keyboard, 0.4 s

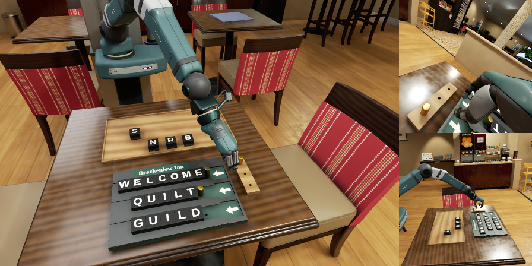R 93 499 490, 20 98 4, 37 -4 -93, 14, tips 15 27 124, 15 66 125, 6 44 73. Camera 1328, 1 62 78, 100 -1 0

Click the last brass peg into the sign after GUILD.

> d34 w45 k1 q5 z3 thumb 0 -5 2 index 0 5 2 middle 0 0 2
